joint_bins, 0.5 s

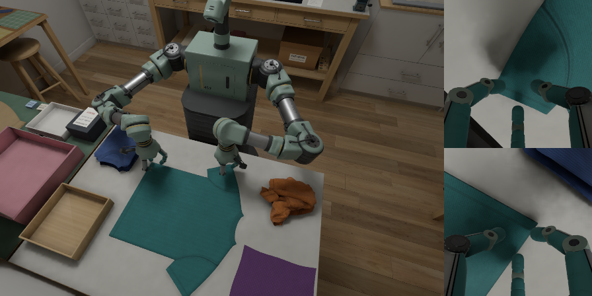R joints 75 34 -66 108 135 -138 -57, 473 -163 37, 0 -1 -100, -100 1 0, 39, tips 0 -28 146, 24 14 147, -24 14 147. L joints 81 36 -76 123 -136 126 42, 403 135 38, 0 0 -100, 100 0 0, 39, tips 0 28 147, 24 -14 147, -24 -14 147. Torso joints 260. Base. Camera 885 267 863, -56 -17 -81, -29 96 0

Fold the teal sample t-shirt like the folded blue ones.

117 127 131 128 117 130 124 71 128 128 128 128 128 128 128 128 128 121 128 124 128 122 122 130 70 128 128 128 128 128 128 128 128 128 128 128 128 128
